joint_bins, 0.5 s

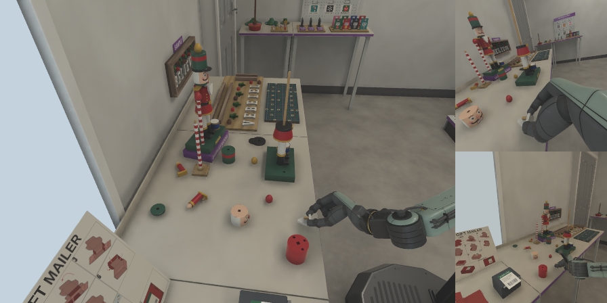R joints -32 -6 87 -59 -74 153, 539 51 49, 75 1 -67, 1 -100 0, 6, tips 19 38 148, 21 73 150, 8 53 78, -14 50 70. Torso joints 776. Base. Camera 654 651 739, 18 -77 -61, -98 -20 -3

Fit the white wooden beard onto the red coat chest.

139 139 151 168 100 43 0 128 128 128 128 128 128 128 128 128 128 128 128 128 128 128 128
